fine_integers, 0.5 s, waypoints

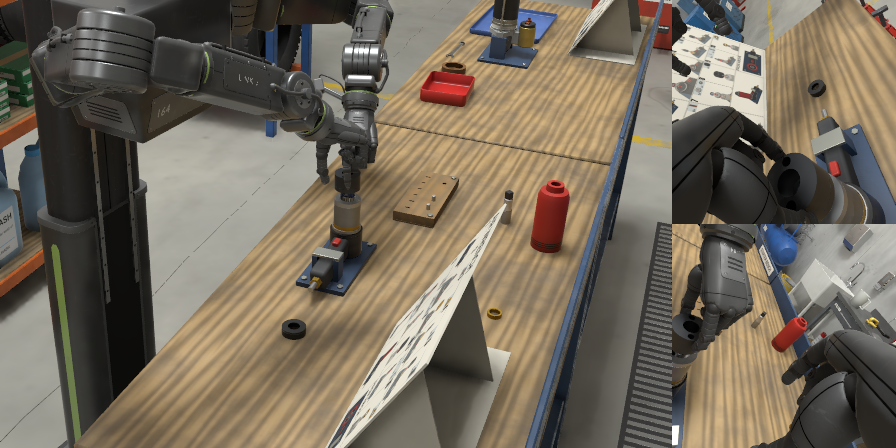R 436 -2 251, 3 17 -98, 46 87 17, 38, tips 12 5 104, 13 73 106, 6 36 62, -8 34 55, -18 33 50. L 377 132 169, -1 0 -100, -44 90 1, 27, tips 13 -11 105, 13 -65 105, 6 -37 53, -8 -35 47, -18 -35 43. Base. Camera 1070 -1224 920, -41 77 -49, 87 48 4
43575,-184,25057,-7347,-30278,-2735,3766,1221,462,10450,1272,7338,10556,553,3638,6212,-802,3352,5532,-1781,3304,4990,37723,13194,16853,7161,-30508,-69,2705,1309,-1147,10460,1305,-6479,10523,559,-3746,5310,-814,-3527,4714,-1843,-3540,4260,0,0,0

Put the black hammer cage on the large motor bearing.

43611,-173,25038,-7349,-30278,-2728,3790,1217,473,10451,1276,7377,10555,554,3639,6222,-805,3361,5483,-1745,3327,4927,37944,13199,16131,7087,-30261,-9,1178,1437,-3053,10142,1485,-4617,10121,558,-3697,5371,-820,-3539,4708,-1816,-3543,4247,11,8,0
